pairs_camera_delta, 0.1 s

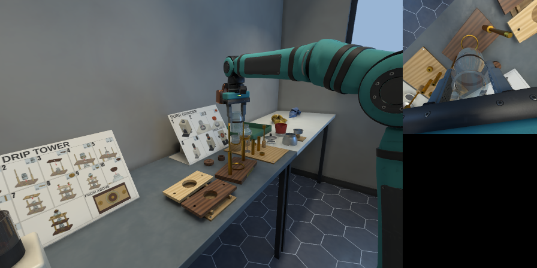R 158 -66 825, 7 96 27, -92 16 -34, 56. Camera 443, -6 -96 -29

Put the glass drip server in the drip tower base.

position x=+5 y=+40 z=+14 grip=-9
